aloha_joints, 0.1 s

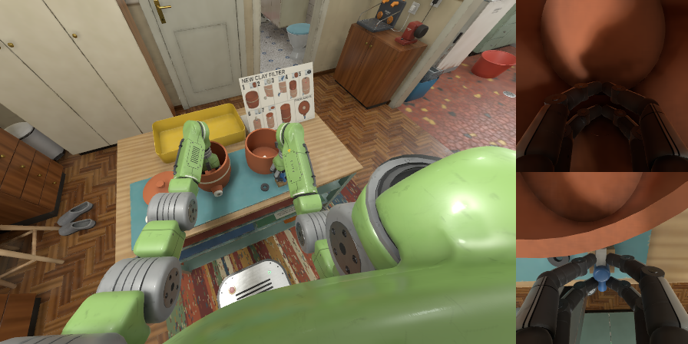R joints 13 -28 79 53 132 131 -151, 449 -287 74, 0 -1 -100, 0 -100 1, 10, tips 19 -14 146, 18 12 146, -18 12 147, -18 -13 147. L joints -20 35 25 32 135 135 -120, 546 4 52, -28 0 -96, 1 -100 0, 0, tips 18 6 146, 18 -7 146, -18 -6 146, -18 7 146. Torso joints 747. Base. Camera 99 -27 760, 50 -20 -84, -38 -93 0
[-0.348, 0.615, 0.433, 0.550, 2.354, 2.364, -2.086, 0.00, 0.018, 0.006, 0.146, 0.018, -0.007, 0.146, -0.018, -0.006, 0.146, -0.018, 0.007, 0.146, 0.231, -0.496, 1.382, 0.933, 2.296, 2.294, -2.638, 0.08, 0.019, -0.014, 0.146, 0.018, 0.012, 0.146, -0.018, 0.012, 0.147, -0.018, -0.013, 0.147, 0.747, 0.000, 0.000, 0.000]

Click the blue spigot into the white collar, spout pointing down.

[-0.348, 0.614, 0.434, 0.551, 2.353, 2.364, -2.086, 0.00, 0.018, 0.004, 0.145, 0.018, -0.003, 0.144, -0.018, -0.003, 0.145, -0.018, 0.003, 0.145, 0.231, -0.512, 1.453, 0.916, 2.251, 2.361, -2.685, 0.00, 0.019, -0.003, 0.142, 0.018, -0.003, 0.139, -0.018, -0.004, 0.139, -0.018, 0.003, 0.139, 0.747, 0.000, 0.000, 0.000]
